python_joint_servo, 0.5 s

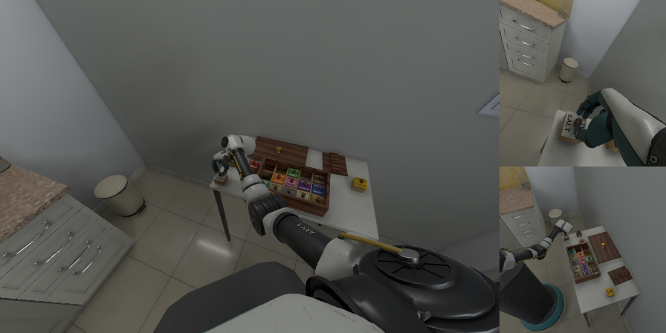R joints 42 -5 58 28 -73 -33, 623 -80 73, -9 19 -98, 79 61 5, 21, tips 14 29 124, 24 65 125, 6 65 125, -10 40 66, -22 39 60. Torso joints 447. Base. Camera 68 -30 699, 63 -23 -74, -35 -94 0
arm.servo_j([0.733, -0.084, 1.017, 0.486, -1.278, -0.580])
arm.gripper.move(0.021)
arm.move_thumb(0.014, 0.029, 0.124)
arm.move_index(0.024, 0.065, 0.125)
arm.move_middle(0.006, 0.065, 0.125)
arm.move_ring(-0.010, 0.040, 0.066)
arm.move_little(-0.022, 0.039, 0.060)
torso.move(0.447)
base.move(0.000, 0.000, 0.000)

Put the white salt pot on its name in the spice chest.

arm.servo_j([0.733, -0.083, 0.978, 0.492, -1.243, -0.601])
arm.gripper.move(0.020)
arm.move_thumb(0.015, 0.030, 0.124)
arm.move_index(0.024, 0.062, 0.125)
arm.move_middle(0.006, 0.063, 0.125)
arm.move_little(-0.021, 0.039, 0.059)
